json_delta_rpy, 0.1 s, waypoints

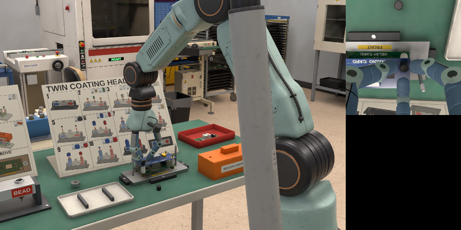R 446 -12 939, 0 0 -100, 70 71 0, 19, tips 0 -18 146, 15 9 146, -15 8 146. Base. Camera -362 715 1394, 66 -70 -29, -73 -69 0

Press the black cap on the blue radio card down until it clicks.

{"arm": {"position": {"x": 0.0, "y": 0.0, "z": -8.2}, "rotation": {"roll": 0.0, "pitch": 0.0, "yaw": -0.4}, "grip": 0.14, "thumb": {"thumb_x": 0.0, "thumb_y": -0.6, "thumb_z": -0.1}, "index": {"index_x": 0.8, "index_y": 0.6, "index_z": 0.3}, "middle": {"middle_x": -0.7, "middle_y": 0.3, "middle_z": 0.1}}, "base": {"forward": 0.4, "left": -0.8, "turn_left": 0.0}}
